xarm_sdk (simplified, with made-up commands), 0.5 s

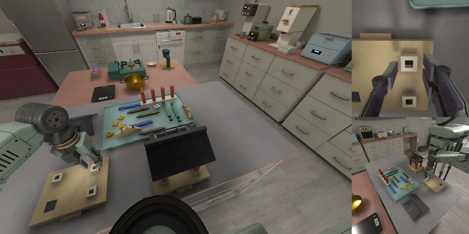R 540 216 871, 1 0 -100, 0 -100 0, 40. Base. Camera 234 -25 1330, 68 -21 -70, -30 -95 0
arm.set_servo_cartesian([539.7, 215.6, 871.0, -179.9, -0.8, 0.2])
arm.set_gripper_position(287)
base.move(0.0, 0.0, 0.0)

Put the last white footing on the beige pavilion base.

arm.set_servo_cartesian([611.8, 145.4, 918.3, -179.9, -0.8, -13.0])
